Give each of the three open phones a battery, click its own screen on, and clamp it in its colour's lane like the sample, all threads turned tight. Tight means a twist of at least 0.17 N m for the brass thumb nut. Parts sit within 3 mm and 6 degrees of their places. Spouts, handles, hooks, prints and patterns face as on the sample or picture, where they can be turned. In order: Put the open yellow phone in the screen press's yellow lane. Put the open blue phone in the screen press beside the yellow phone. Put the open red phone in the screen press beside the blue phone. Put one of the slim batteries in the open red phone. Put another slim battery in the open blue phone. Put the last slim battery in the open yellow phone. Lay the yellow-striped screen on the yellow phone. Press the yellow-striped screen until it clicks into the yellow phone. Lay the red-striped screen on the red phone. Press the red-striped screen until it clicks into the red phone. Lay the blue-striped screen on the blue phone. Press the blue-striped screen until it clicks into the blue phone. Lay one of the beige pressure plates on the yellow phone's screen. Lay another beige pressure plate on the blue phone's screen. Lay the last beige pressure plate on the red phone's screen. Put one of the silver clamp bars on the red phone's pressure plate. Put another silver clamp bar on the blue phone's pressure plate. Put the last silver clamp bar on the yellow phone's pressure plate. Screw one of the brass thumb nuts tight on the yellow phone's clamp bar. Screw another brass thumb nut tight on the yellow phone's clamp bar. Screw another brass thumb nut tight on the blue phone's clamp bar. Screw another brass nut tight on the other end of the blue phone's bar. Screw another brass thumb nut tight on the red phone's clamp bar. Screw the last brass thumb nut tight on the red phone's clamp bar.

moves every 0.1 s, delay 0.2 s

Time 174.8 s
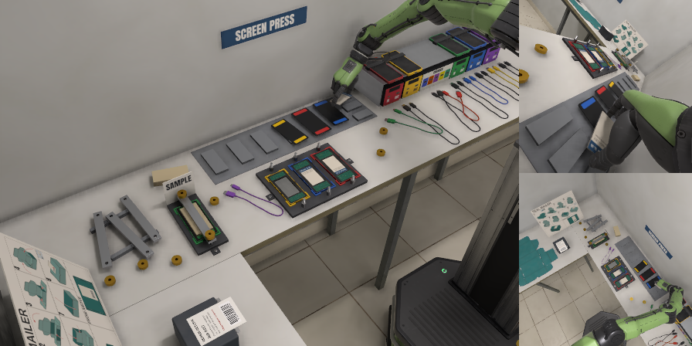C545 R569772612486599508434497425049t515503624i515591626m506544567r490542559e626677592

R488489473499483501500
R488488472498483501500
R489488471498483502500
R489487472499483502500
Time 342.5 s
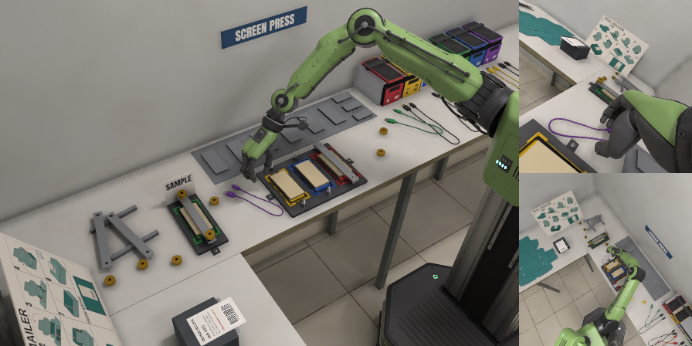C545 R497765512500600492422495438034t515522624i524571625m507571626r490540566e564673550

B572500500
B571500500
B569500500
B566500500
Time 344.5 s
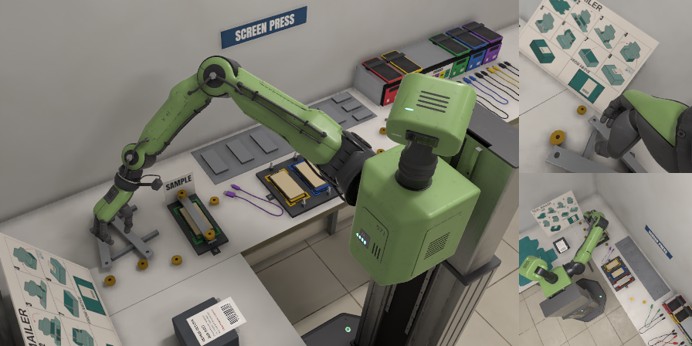C545 R406765458500600492422495438034t515522624i524572625m507571626r490540566e477673498

R501502507500498499500
R503505516500496499500
R505510525500495499500
R507514529500494498500
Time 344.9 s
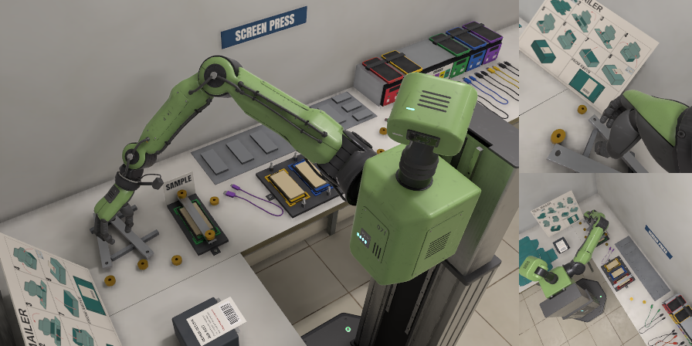C545 R406765458500600492422495438034t515522624i524572625m507571626r490540566e477673498

R507513525500495498500
R506509518500497499500
R503505509
hold
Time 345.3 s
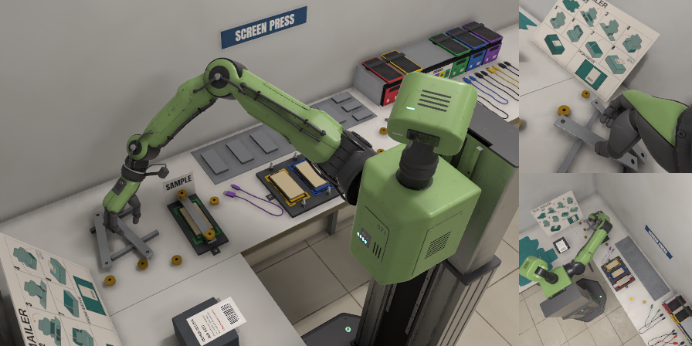C545 R409770469503600492427497432034t515522624i524572625m507571626r490540566e479679505

hold
hold
hold
hold
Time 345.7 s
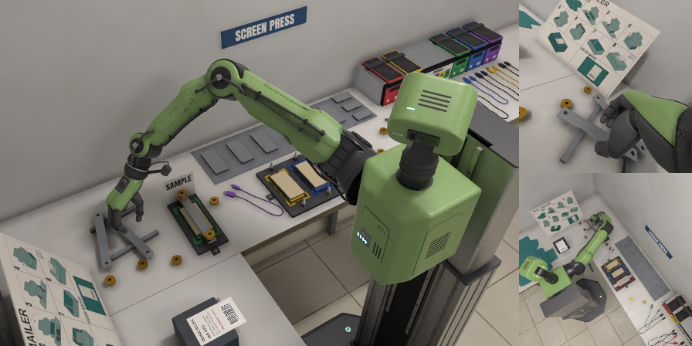C545 R410772473504600492428497430034t515522624i524572625m507571626r490540566e480681506

R500499500
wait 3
R500501500
R500506500e500507500
R501510500500499500500e500511500
R500509500e500510500
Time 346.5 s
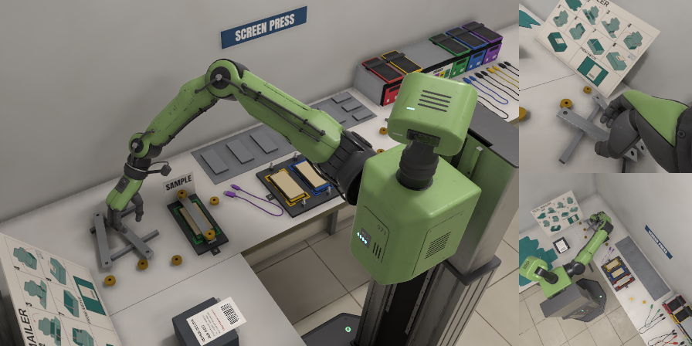C545 R410772473504600492428497430034t515522624i524572625m507571626r490540566e480681506

hold
hold
hold
hold
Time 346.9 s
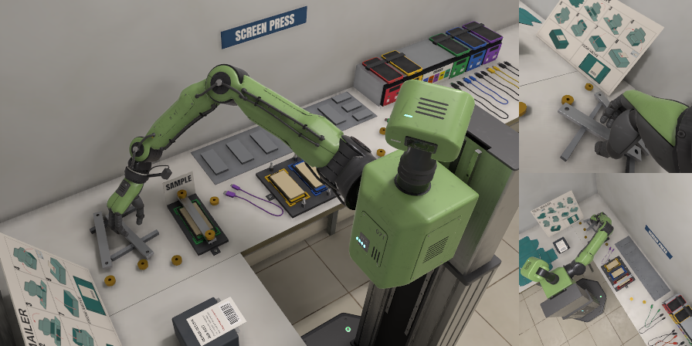C545 R410775473504600492429497430034t515522624i524572625m507571626r490540566e480684506

hold
R498501497502501501500
R496501495504501502500
R496501494504501502500
R497502495504501502500
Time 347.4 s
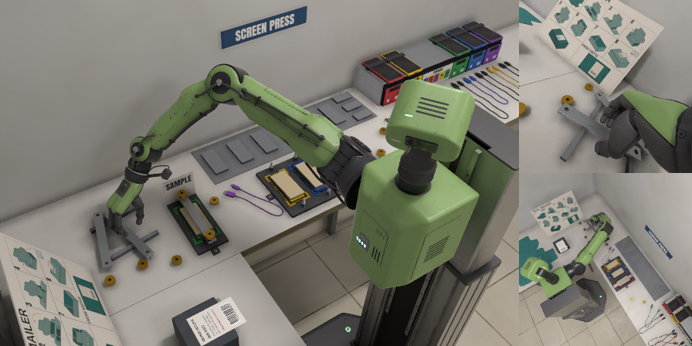C545 R410775472503600493428497430034t515522624i524572625m507571626r490540566e480684505

R498502497503500501500
R498501498502500501500
hold
R500501499
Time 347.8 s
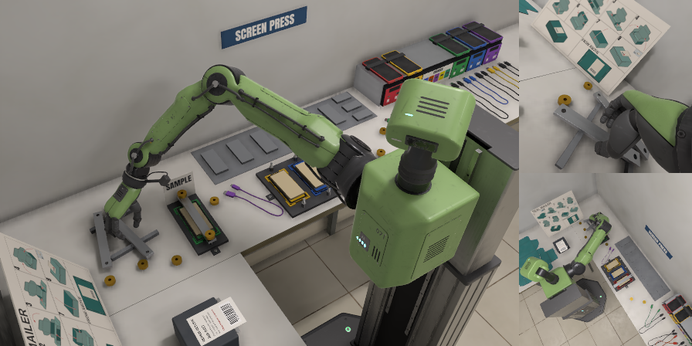C545 R408776471501600499428500431034t515522624i524572625m507571626r490540566e478682502

hold
hold
hold
R500504500e500505500
R500509500e500511500
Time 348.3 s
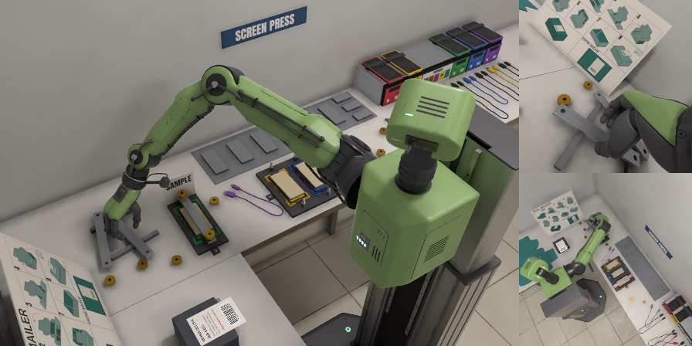C545 R408776470500600500428500431034t515522624i524572625m507571626r490540566e477681501

R499511500e500512500
R499506500
hold
hold
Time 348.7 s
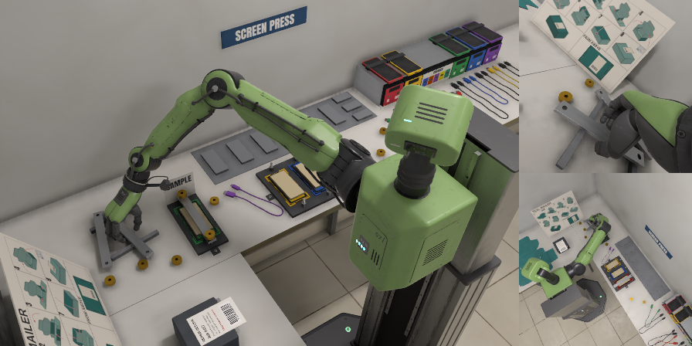C545 R408780470500600500428500431034t515522624i524572625m507571626r490540566e477685502

hold
hold
hold
R500499499t500505500i500496500m500495500
Rt500506500i500495500m500494500
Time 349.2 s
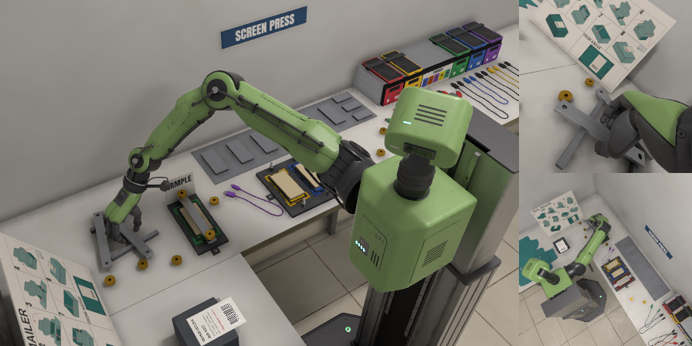C545 R407780470500600500428500431034t515522624i524572625m507571626r490540566e477685502

Ri500495500
Rt500505500i500495500m500494500
Rt501500500i500495500m500494500
Rt500499500i500495500m500499500
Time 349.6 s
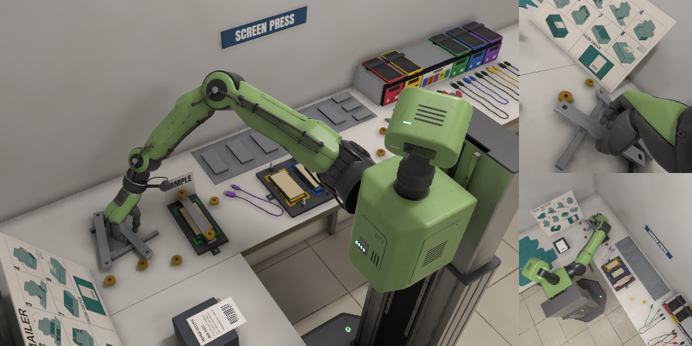C545 R407780470500600500428500431024t515527625i524567625m507566626r490540566e477685501

R500500500t500502500i499499500m499498499
Rt501514496i499496498m499494497r500500499
Rt502525492i498492497m499489495r500500497
Rt503531488i498487495m499485493
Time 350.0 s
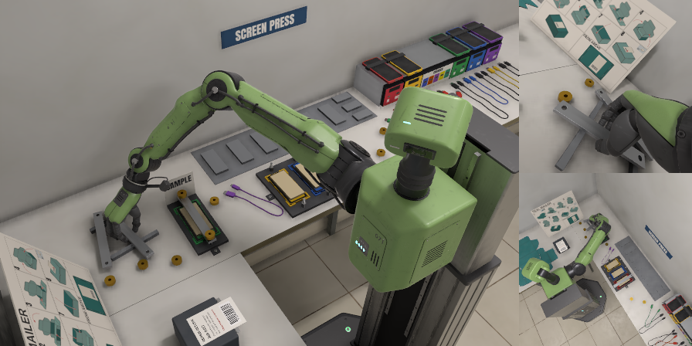C545 R407780470500600500428500431022t515526625i524563626m506563626r490540566e477685501

Rt503528489r500500497
Rr500500497
hold
Rr500500497
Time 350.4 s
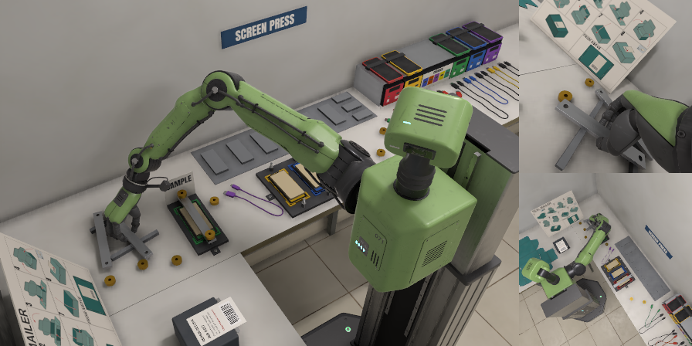C545 R407780470500600500428500431019t515530624i524563625m506563625r490541562e477685501

hold
R500499500t502527490r500501497
R500494500e500495500
R500486500e500487500
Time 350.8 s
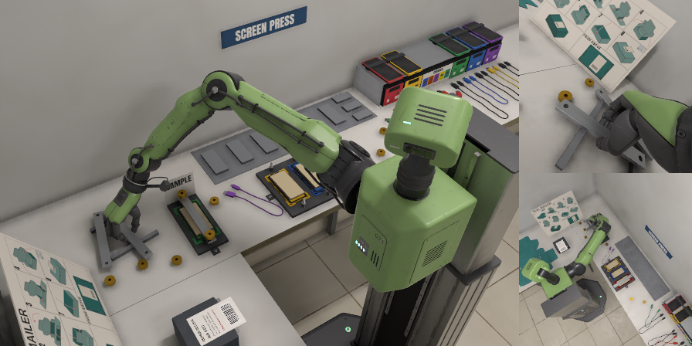C545 R407780470500600500428500431018t515530624i524564625m505563625r490541559e477685501

R500479499r500501498e500480500
R501475499e500478500
R501475500e500478500
R501480501e500480500
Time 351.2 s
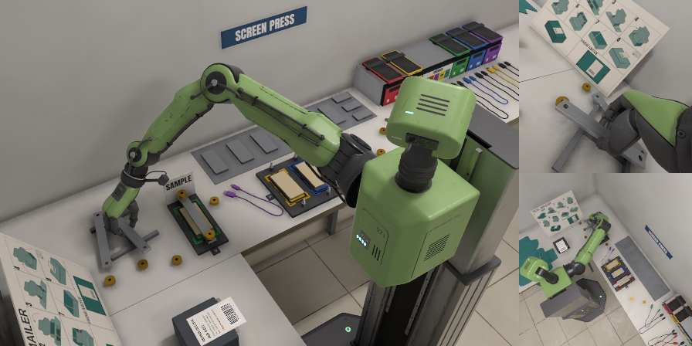C545 R407773470500600499428500431019t515530624i524563625m505563625r490542557e477680501

R501489500e500488500
hold
hold
R499499500
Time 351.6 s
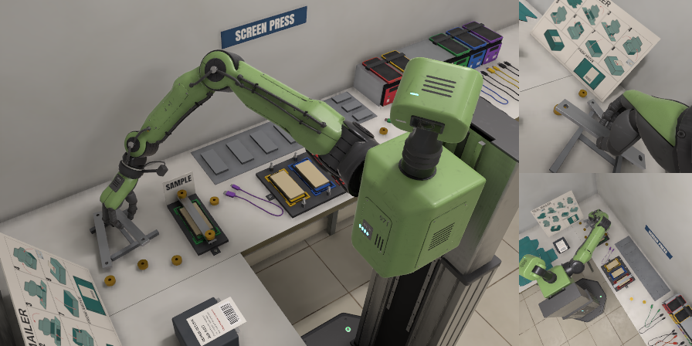C545 R408766470500600500428500431019t515530624i524563625m505563625r490542556e477672502

hold
hold
R497492493500500501500
R492484486500500502500
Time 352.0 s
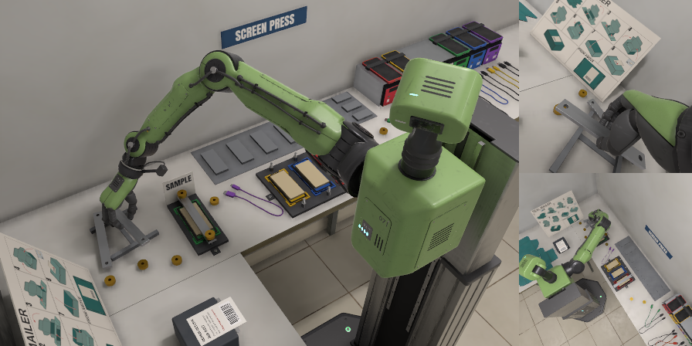C545 R407766470500600499428500431019t515530624i524563625m505563625r490542556e477672501

R488475477500500504500
R487469471500500506500t501527490r500501500
R490473474500500505500
R494482480500500504500
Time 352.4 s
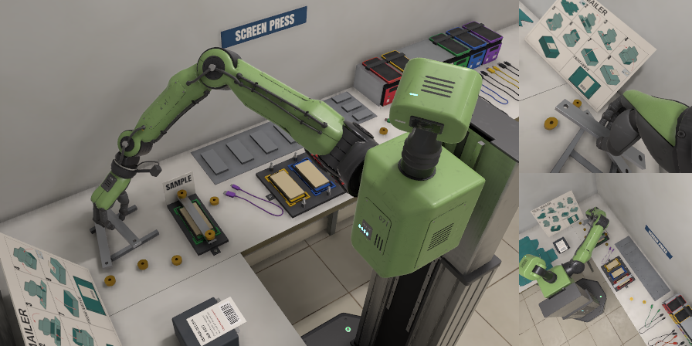C545 R403758463496600499428496431019t515530624i524563625m505563625r490542556e476668498

R497491489
hold
hold
hold
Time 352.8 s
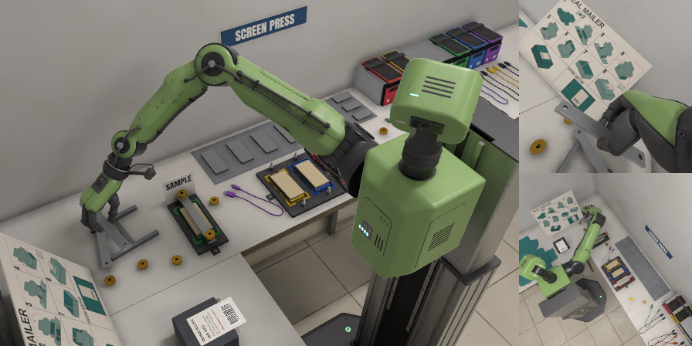C545 R400752456491600500428493431019t514530624i523563625m505563625r490543556e476662494

hold
B496500500
B489500500
B482500500
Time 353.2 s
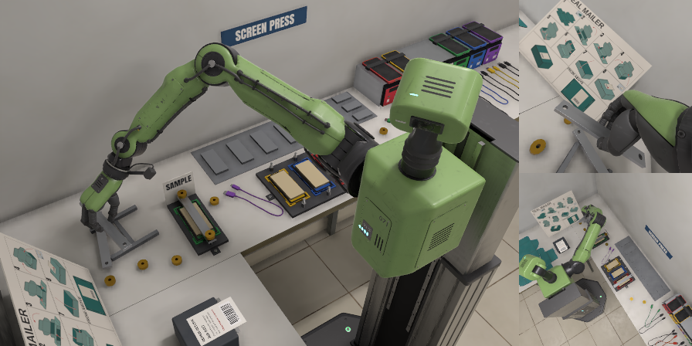C545 R400752456491600499428493431019t514530624i523563625m505563625r490543556e476662494

B475500500
B467500500
B461500500
B455500500
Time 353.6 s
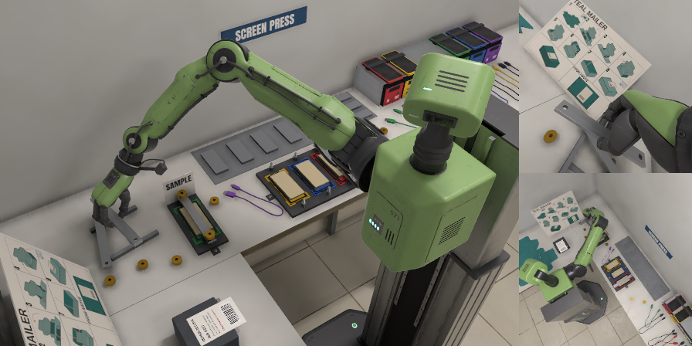C545 R408752461491600499428493431019t514530624i523563625m505563625r490543556e482662497

B449500500
B444500500
B440500500
B436500500
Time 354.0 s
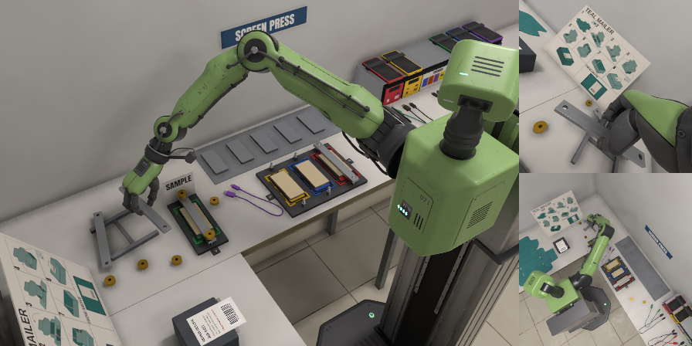C545 R423752470491600499428493431019t514530624i523563625m505563625r490543556e499662507

B434500500
B431500500
B430500500
B429500500
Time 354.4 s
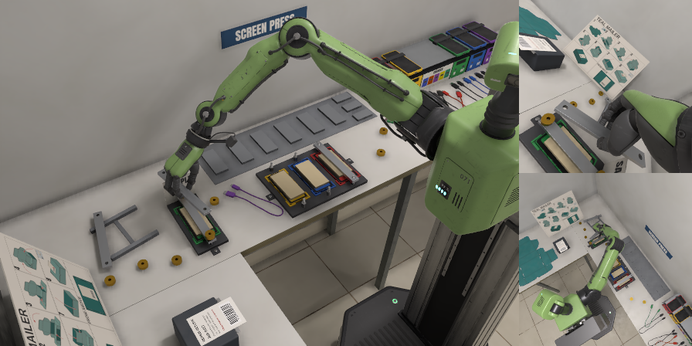C545 R447752484491600499428493431019t514530624i523563625m505563625r490543556e523662522

B430500500
B430500500
B433500500
B435500500
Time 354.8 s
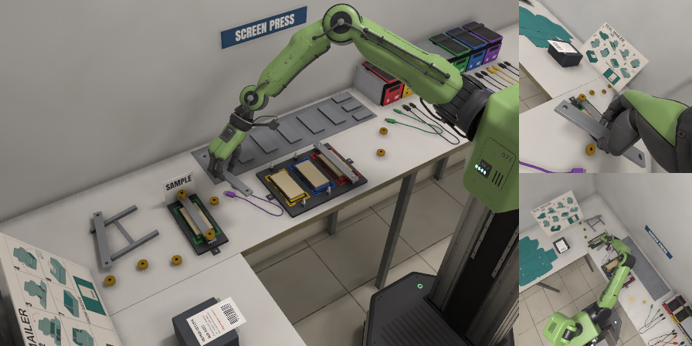C545 R477752502491600499428493431019t514530624i523563625m505563625r490543556e550662538

B439500500
B443500500
B448500500
B453500500
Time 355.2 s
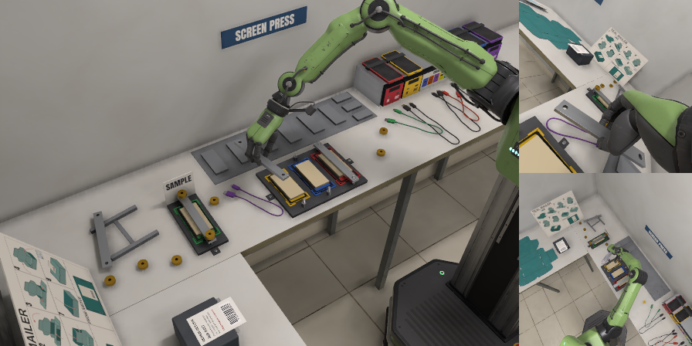C545 R502752516491600499428493431019t514530624i523563625m505563625r490543556e574662552

B459500500
B465500500
B472500500
B479500500
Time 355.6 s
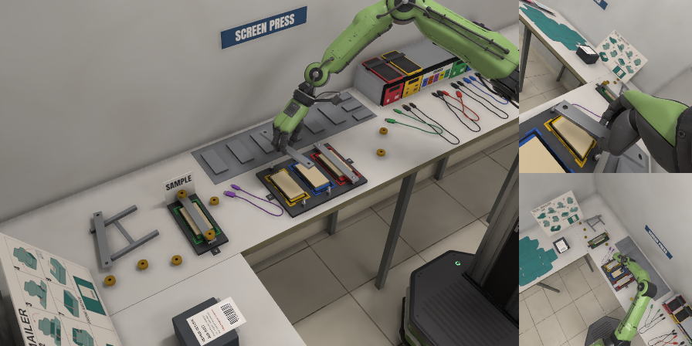C545 R517751526491600499428493431019t514530624i523563625m505563625r490543556e593662563

B487500500
B494500500
hold
hold
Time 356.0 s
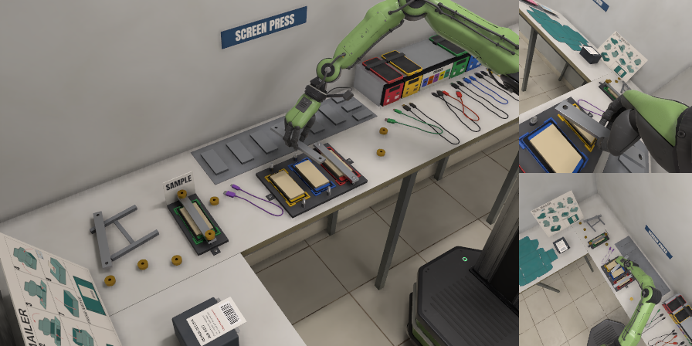C545 R526751531491600499428493431019t514530624i523563625m505563625r490543556e601662568

hold
hold
R506508497499503499500
R511518493499507497500
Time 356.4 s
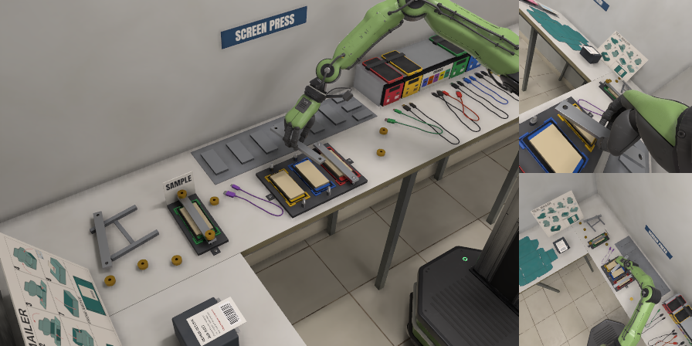C545 R526752531491600499428493431019t514530624i523563625m505563625r490543556e601662568

R517529493499509495500
R522536494500510494500
R522532497500509495500
R517522499500506497500
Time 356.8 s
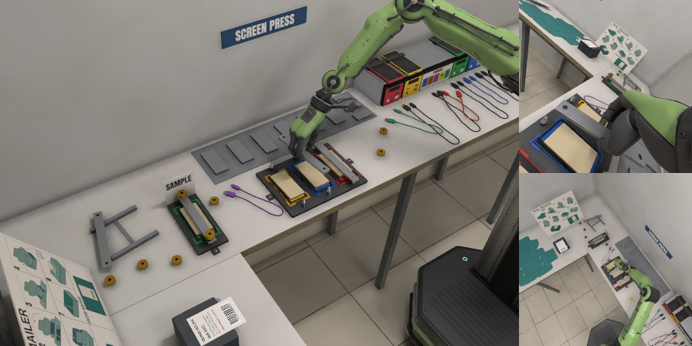C545 R532761528496600499421496439019t514530624i523563625m505563625r490543556e600664567

R509511500500503499500
hold
R500500499
R500500499500500499500
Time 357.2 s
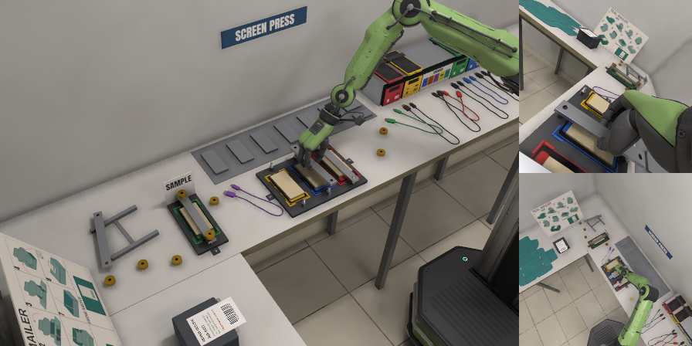C545 R538770528500600499416499446019t514530624i523563625m505563625r490543556e599667566

hold
hold
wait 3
R499499499
hold
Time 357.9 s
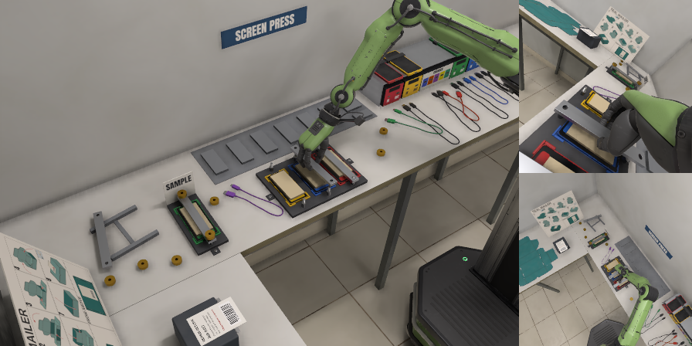C545 R538770528501600499416500446019t514530624i523563625m505563625r490543556e598667566

R500500500
hold
hold
R500501497500502501500
R499502496501504502500
